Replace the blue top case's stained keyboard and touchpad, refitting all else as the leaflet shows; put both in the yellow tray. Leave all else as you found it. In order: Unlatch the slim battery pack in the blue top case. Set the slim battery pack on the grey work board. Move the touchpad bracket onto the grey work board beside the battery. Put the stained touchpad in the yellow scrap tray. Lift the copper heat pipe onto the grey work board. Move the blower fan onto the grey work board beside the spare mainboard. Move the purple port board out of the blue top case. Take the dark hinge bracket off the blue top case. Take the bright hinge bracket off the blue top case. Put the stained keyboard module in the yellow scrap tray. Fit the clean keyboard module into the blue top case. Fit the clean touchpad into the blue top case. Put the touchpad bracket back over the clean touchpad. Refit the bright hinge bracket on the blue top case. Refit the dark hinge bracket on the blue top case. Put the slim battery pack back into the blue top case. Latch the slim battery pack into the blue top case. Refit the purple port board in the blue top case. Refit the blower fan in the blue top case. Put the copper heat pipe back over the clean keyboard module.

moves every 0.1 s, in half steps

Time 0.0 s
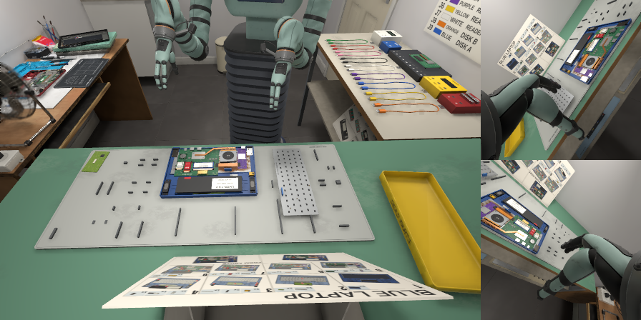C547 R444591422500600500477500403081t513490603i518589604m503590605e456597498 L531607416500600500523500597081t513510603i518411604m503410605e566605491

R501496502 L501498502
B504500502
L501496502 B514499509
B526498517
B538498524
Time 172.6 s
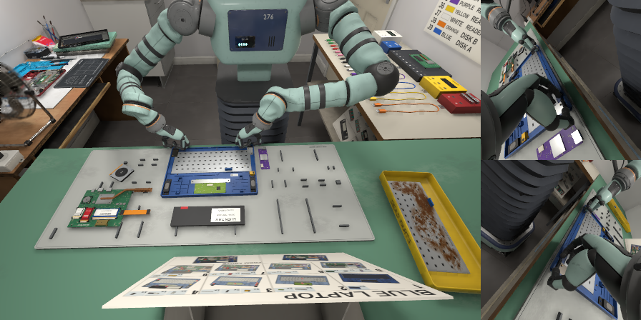C547 R444642393485599501599515496014t514521591i514558592m506537561e396602456 L509642394514599502598486510013t514479591i515443592m505463562e597579395

R502494502 L502494502
R502482502 L502482502
R502466498 L502468498
R502458482 L502460486
R503456468 L502458474
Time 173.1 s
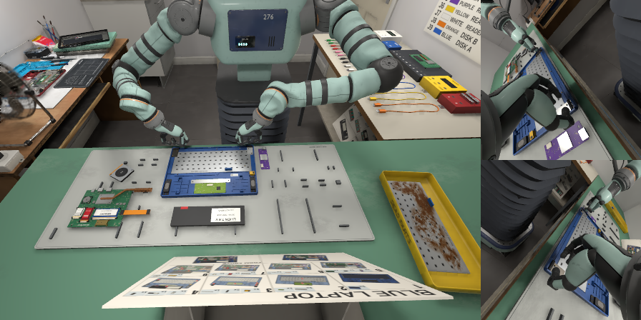C547 R444637391485599501599515496014t514521591i514558592m506537562e394599452 L509637393514599502598486510013t514479591i515443592m505463562e598575394

R503462466 L503462470
R502474474 L502472474
R502484486 L502484486
hold
hold
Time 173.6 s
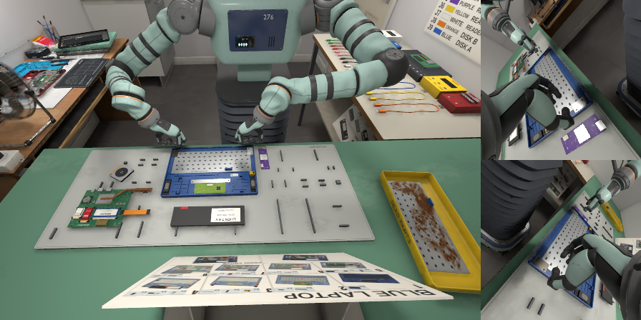C547 R444631385485599501599515496014t514521591i514558592m506537562e394595446 L509631387514599502599486510013t514479591i515443592m505463562e598570392

hold
hold
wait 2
Ri500501501m500500501
Rt500495506i500507508m499501510
Rt500484513i501519513m498508527
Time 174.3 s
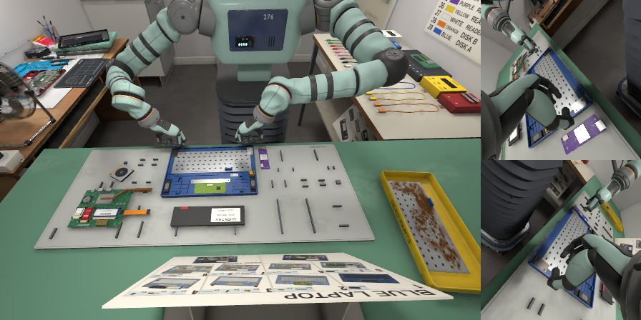C547 R444631385485599501599515496016t514520592i514560595m505536565e394595446 L509631387514599502598486510013t514479591i515443592m505463562e598570392

Rt500475512i502525510m498532539
Rt500474506i504520504m499550532
Rt498483500m500538516
Ri502505499m500523502
Rm500511499
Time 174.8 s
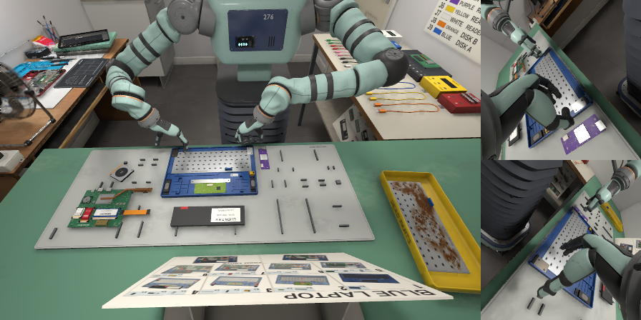C547 R444631385485599501599515496081t513490603i517588605m503583606e394595446 L509631387514599502598486510013t514479591i515443592m505463562e598570392

hold
R504496496500502500500t500509501i500495501m500495500 L506494502
R512496482500508500500i500490501m500495500 L518490502498500504500
R523498466498518498500t500508501i500494501m500495500e520518472 L530484503498500510500
R535498451498528498500i500496500m500495500e531524465 L540480503498500516500
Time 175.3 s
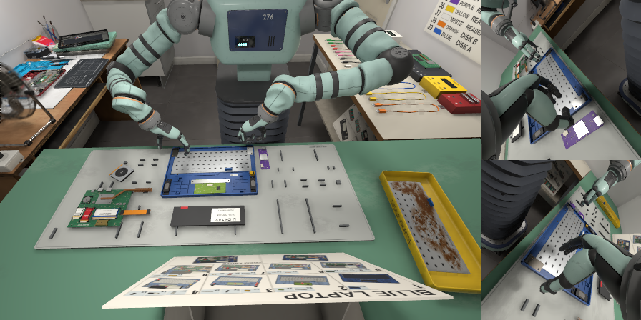C547 R446631382485599501599515491072t513497604i517581606m503584605e396597442 L512630387512599501599488511013t514479591i515443592m505463562e603569394

R539498443498538498500t500505501i500499500m500498500e535522461 L542480505500500516500
R541496439498544496500t500501500i500500499e535520463 L534482505500500514500
R539498441496548494500t500502500i501500500m500499500e535522467 L522488502500500508500
R537498443496550496500t500505500i500497500m500498500e535522471 L510494502
R533498445496550496500t500499500i500499500
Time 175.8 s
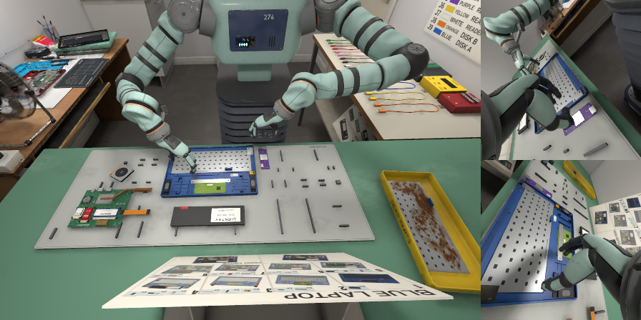C547 R457632364491599506586511450065t513502605i518579605m503580605e405602432 L520626387500600500599500510013t514479591i515443592m505463562e614569399

R533498447496550496500
R535498449494552496500
R535496449494552498500
R535496449494550498500e549518469
R535498447494550498500e555520469
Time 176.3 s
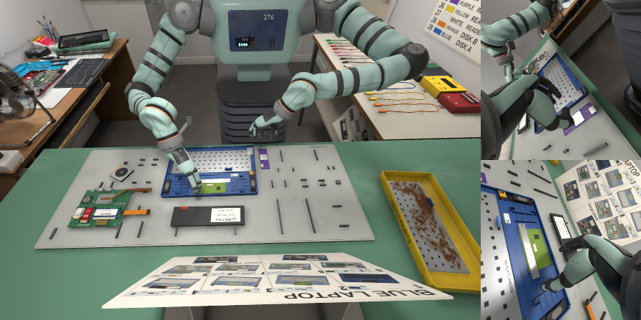C547 R466632348497600506553507415066t513500605i518579605m503579605e416606424 L520626387500600500599500511013t514479591i515443592m505463562e614569399

R537498445492550498500e561514465
R539498443492548500500
R539498443494546500500
R537498445494540500500
R531496453494530500500
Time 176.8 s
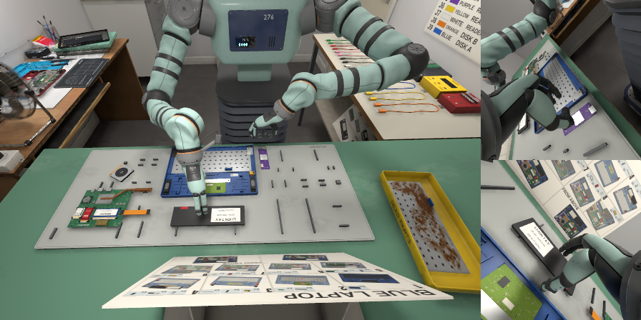C547 R476632332500600502512502401066t513500605i518579605m503579605e433607413 L520626387500600500599500511013t514479591i515443592m505463562e614569399

R525496464496520500500
R516496476498512502500
R506496490498506502500
R500496500498502500500
hold
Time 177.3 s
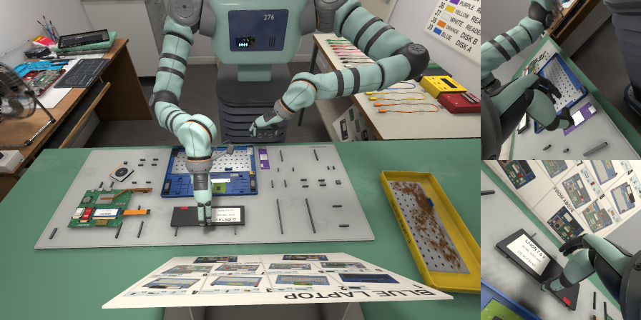C547 R480632326500600501502501400066t513500605i518579605m503579605e439606409 L520626387500600500599500511013t514479591i515443592m505463562e614569399

hold
R500498502
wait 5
R498496504 L498498502
hold
hold
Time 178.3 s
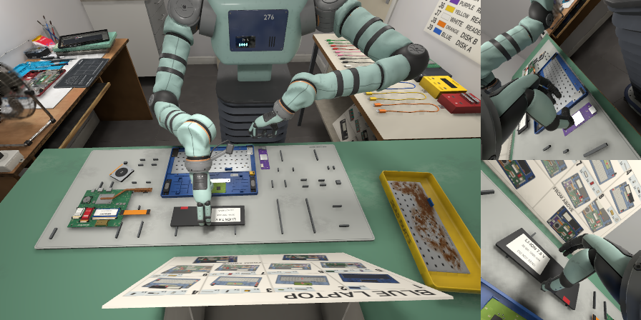C547 R480632326500600501502501400066t513500605i518579605m503579605e439606409 L519626387500600500599500511013t514479591i515443592m505463562e613569399

R498512502
R498526504 L500496502
R498528504
R500524504
R500516502
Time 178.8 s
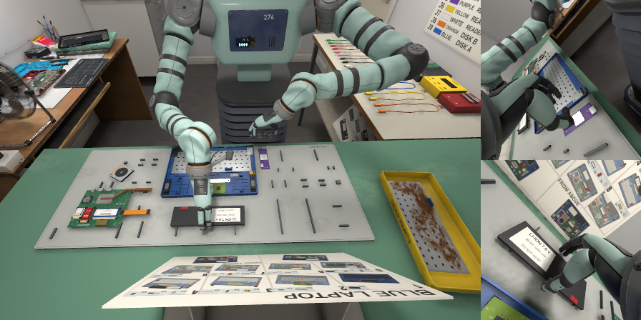C547 R479638326500600501502501400066t513500605i518579605m503579605e439608411 L519626387500600500599500511013t514479591i515443592m505463562e613569399

R500510502
R500504502
hold
hold
Rt500501500i500496500m500497500
Rt500504500i500494500m500495500
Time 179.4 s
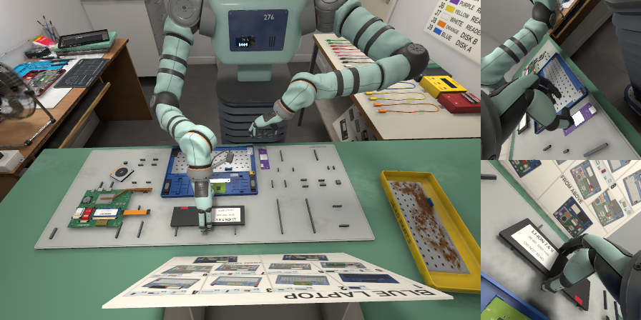C547 R479641326500600501502501400064t513501605i518577605m503578605e439608411 L519626387500600500599500511013t514479591i515443592m505463562e613569399

Rm500495500
Rt500504500i500499500m500495500
Rt500504500m500495500
Rm500500499
Rt500500499m500501500
Rt500503500i500496500m500498500
Rt500507500i500493500m500496500
Rt500511500i500492500m500495499
hold
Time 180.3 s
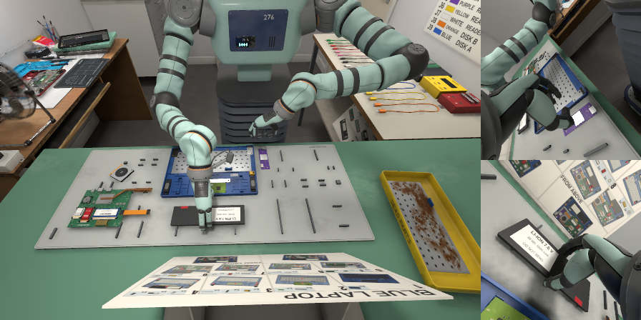C547 R479641326500600501502501400055t513506604i518573605m503573605e439608411 L519626387500600500599500511013t514479591i515443592m505463562e613569399

Rt500511500i500492500m500494500
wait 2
R500494504t501512499 L500500502500492500500t500499500i500501500
R500492504 L502504502500482500500
R500488502 L502506500498470500500
R500482502 L502510500498458500500
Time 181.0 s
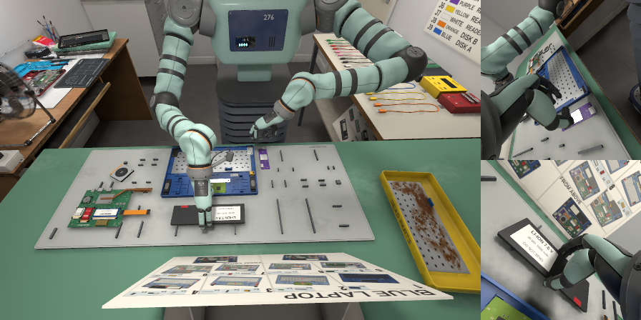C547 R479640326500600501502501400054t513506605i518572605m503572606e439608411 L520627387500600500597500524012t514478591i515443592m505463562e614571400

R500474506 L502510502500450500500
R500468514498500500500 L504510502500448500500
R497470536 L502508500498446500500
R497476562496500500500 L502508500498444500500
R497484582494498500500 L502506502498446500500
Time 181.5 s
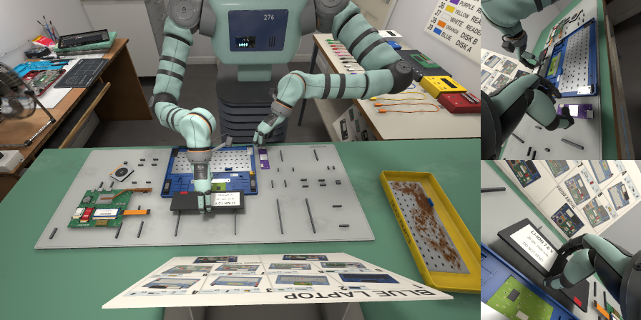C547 R479633336500600498502498400054t513506604i518572605m503572606e436611416 L521631386500600500570500571012t514478591i515443592m505463562e612581402

R494492592492498500500 L502506500498446500500
R495500584494498500500e471528556 L502508500500446500500
R497510568498498500500 L502510500500446500500
R499520540 L502510500500446498500
R500522518500500502500 L502510500500446498500
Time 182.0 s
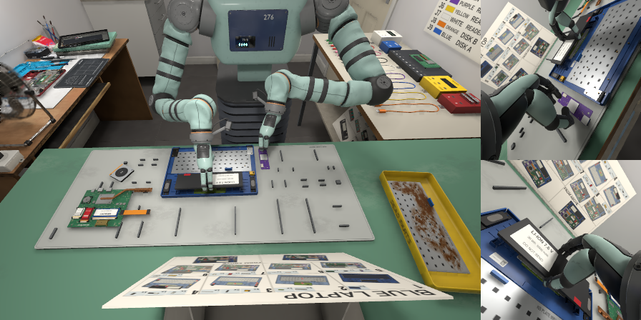C547 R478636353500600493503493400054t513506604i518572605m503572606e429618430 L521634386499600500526500597012t514478591i515443592m505463562e604592403

R500514508 L502510500498454498500
L502508502498462498500
L502506502500472500500
L502504502500482500500e486508502
L502502502
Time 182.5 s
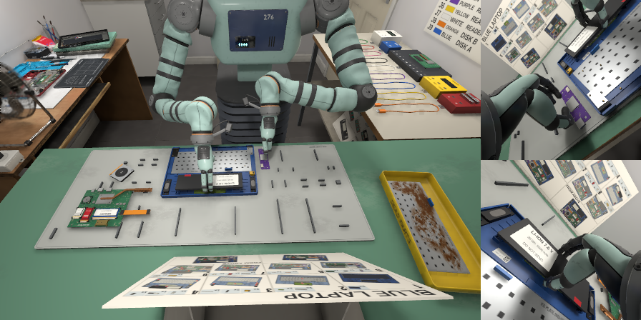C547 R478637353499600493503493400054t513506604i518572605m503572606e429619431 L522636385500600499498501600012t514478591i515444592m505463562e596599406

hold
hold
hold
R502500498498500500500
R502506496496498500500
R502506500
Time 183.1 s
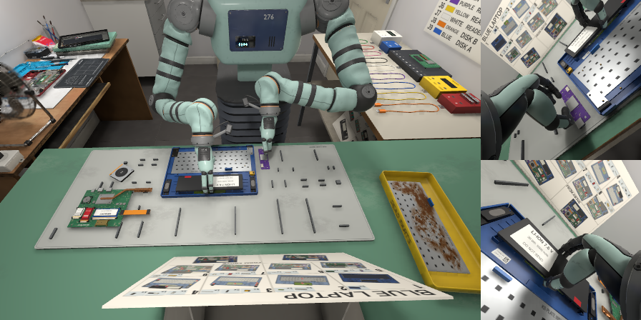C547 R478638353499600492504492400054t513506604i518572605m503572606e429619431 L522636385500600499498501600012t514478591i515444592m505463562e596599405

R500504502
hold
hold
hold
Rt500506500i500496500m500497499
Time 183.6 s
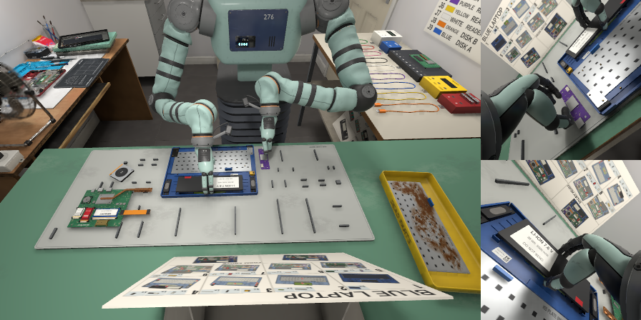C547 R478639353499600492504492400053t513506604i518572605m503572606e428619431 L522636385500600499498501600012t514478591i515444592m505463562e596599405

Rt500501500i500501500m500500501
Rt500499500m500501500
Rt500499500i500502500m500502500
Rt500498500i500502500m500503500
Ri500502500m500503500
Ri500502500m500504500
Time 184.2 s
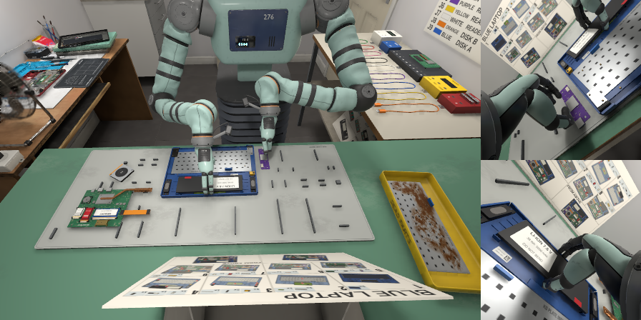C547 R478639353499600492504492400059t513503604i518575605m504573605e428619432 L522636385500600499498501600012t514478591i515444592m505463562e596599405

hold
Rm500505500
hold
Rm500506500
hold
Rm500506500
R502496500m500507501
R502488500
R500484500504500500500
R500484504508502500500m500498500
